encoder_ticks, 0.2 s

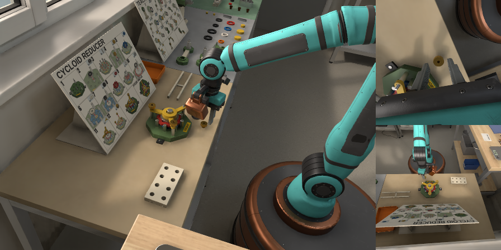R joints 2 -7 127 0 59 -74, 531 -19 772, 0 0 -100, -95 32 0, 40. Camera 461 851 1465, 11 -76 -64, -97 -23 10
2075,1969,3498,2051,2724,1209,40

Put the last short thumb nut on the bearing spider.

2074,1979,3511,2046,2703,1212,40
